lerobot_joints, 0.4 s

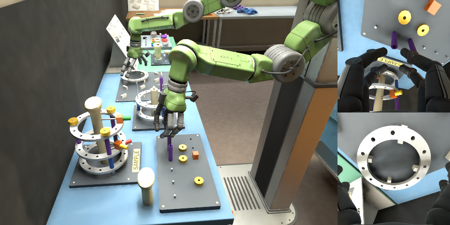R joints 20 34 20 26 23 -86 -55, 624 -402 39, 12 -7 -99, 50 86 0, 126, tips 18 -95 132, 18 95 133, -18 95 133, -18 -95 133. L joints 3 -23 50 77 30 -108 -36, 490 239 92, 24 10 -96, -38 92 0, 23, tips 18 19 146, 18 -20 146, -18 -19 147, -18 19 147. Torso joints 818. Base. Camera 524 857 564, -6 -84 -54, -100 8 0
{"right_j1.pos": 20.0, "right_j2.pos": 34.0, "right_j3.pos": 19.6, "right_j4.pos": 26.4, "right_j5.pos": 23.4, "right_j6.pos": -85.7, "right_j7.pos": -54.6, "right_grip.pos": 100, "right_thumb_x.pos": 17.9, "right_thumb_y.pos": -94.9, "right_thumb_z.pos": 132.2, "right_index_x.pos": 18.4, "right_index_y.pos": 95.4, "right_index_z.pos": 132.9, "right_middle_x.pos": -18.4, "right_middle_y.pos": 95.1, "right_middle_z.pos": 133.4, "right_ring_x.pos": -18.4, "right_ring_y.pos": -94.8, "right_ring_z.pos": 133.3, "left_j1.pos": 2.8, "left_j2.pos": -23.0, "left_j3.pos": 49.6, "left_j4.pos": 77.0, "left_j5.pos": 29.6, "left_j6.pos": -108.1, "left_j7.pos": -36.4, "left_grip.pos": 18, "left_thumb_x.pos": 18.4, "left_thumb_y.pos": 19.3, "left_thumb_z.pos": 146.3, "left_index_x.pos": 18.4, "left_index_y.pos": -19.7, "left_index_z.pos": 146.4, "left_middle_x.pos": -18.4, "left_middle_y.pos": -19.2, "left_middle_z.pos": 146.7, "left_ring_x.pos": -18.4, "left_ring_y.pos": 19.5, "left_ring_z.pos": 146.8, "t1.pos": 818.1, "forward.pos": 0.0, "left.pos": 0.0, "turn_left.pos": 0.0}

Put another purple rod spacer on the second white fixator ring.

{"right_j1.pos": 20.0, "right_j2.pos": 34.4, "right_j3.pos": 19.2, "right_j4.pos": 25.8, "right_j5.pos": 23.1, "right_j6.pos": -84.9, "right_j7.pos": -54.8, "right_grip.pos": 100, "right_thumb_x.pos": 18.0, "right_thumb_y.pos": -94.8, "right_thumb_z.pos": 132.2, "right_index_x.pos": 18.4, "right_index_y.pos": 95.2, "right_index_z.pos": 133.3, "right_middle_x.pos": -18.4, "right_middle_y.pos": 95.3, "right_middle_z.pos": 133.1, "right_ring_x.pos": -18.4, "right_ring_y.pos": -95.1, "right_ring_z.pos": 133.1, "left_j1.pos": 2.9, "left_j2.pos": -21.7, "left_j3.pos": 46.9, "left_j4.pos": 74.1, "left_j5.pos": 27.2, "left_j6.pos": -102.9, "left_j7.pos": -38.5, "left_grip.pos": 13, "left_thumb_x.pos": 18.4, "left_thumb_y.pos": 15.3, "left_thumb_z.pos": 146.3, "left_index_x.pos": 18.4, "left_index_y.pos": -14.7, "left_index_z.pos": 146.4, "left_middle_x.pos": -18.4, "left_middle_y.pos": -14.3, "left_middle_z.pos": 146.7, "left_ring_x.pos": -18.4, "left_ring_y.pos": 14.5, "left_ring_z.pos": 146.8, "t1.pos": 820.8, "forward.pos": 0.1, "left.pos": 0.0, "turn_left.pos": 0.0}
